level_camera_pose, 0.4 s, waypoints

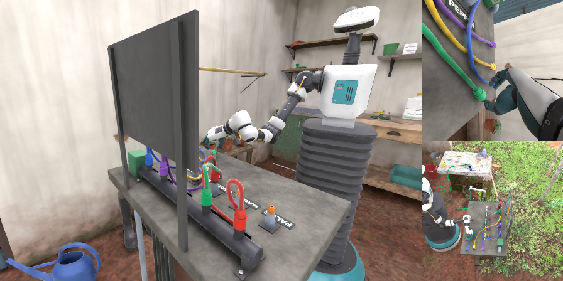R 20 309 921, -5 81 59, -100 -7 1, 36, tips 15 23 124, 23 75 125, 6 75 125, -10 40 66, -21 39 59. Base. Camera 358, 1 29 96, 100 -2 0
R505577480495581559400493501036t500500500i500500500m500500500r500500500l500500500 B500500500

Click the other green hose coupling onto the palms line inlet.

R505585479495580559400493501022t501513497i500493499m500493499r500500499l500500499
